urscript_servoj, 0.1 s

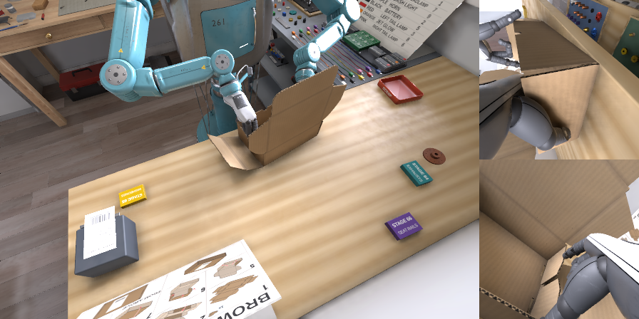R joints 68 34 -82 120 17 -86 80, 503 -91 809, 14 1 -99, 99 5 14, 88, tips 11 -27 116, 15 110 122, 6 43 74. L joints 43 47 -66 120 4 -45 -11, 510 132 772, 74 19 -65, -23 97 2, 18, tips 10 -33 123, 20 -67 125, 4 -65 125. Torso joints 226. Base. Camera 927 -276 1369, -51 18 -84, 39 92 -4
servoj([1.1879, 0.5961, -1.4229, 2.0985, 0.2883, -1.4994, 1.4020]) # right
rq_move(20) # right
set_thumb([0.011, -0.027, 0.116]) # right
set_index([0.015, 0.110, 0.122]) # right
set_middle([0.006, 0.043, 0.074]) # right
servoj([0.7433, 0.8162, -1.1525, 2.0984, 0.0667, -0.7869, -0.1856]) # left
rq_move(206) # left
set_thumb([0.010, -0.033, 0.123]) # left
set_index([0.020, -0.067, 0.125]) # left
set_middle([0.004, -0.065, 0.125]) # left
set_torso([0.226])
set_base([0.000, 0.000, 0.0000])

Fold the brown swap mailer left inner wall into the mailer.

servoj([1.1876, 0.5948, -1.4233, 2.0889, 0.2950, -1.4945, 1.3982]) # right
rq_move(27) # right
set_thumb([0.012, -0.025, 0.117]) # right
set_index([0.016, 0.106, 0.123]) # right
set_middle([0.006, 0.044, 0.075]) # right
servoj([0.7331, 0.8065, -1.1645, 2.0567, 0.0613, -0.7795, -0.1867]) # left
rq_move(243) # left
set_thumb([0.016, -0.044, 0.120]) # left
set_index([0.021, -0.060, 0.123]) # left
set_middle([0.005, -0.058, 0.123]) # left
set_torso([0.224])
set_base([0.000, 0.000, -0.0002])
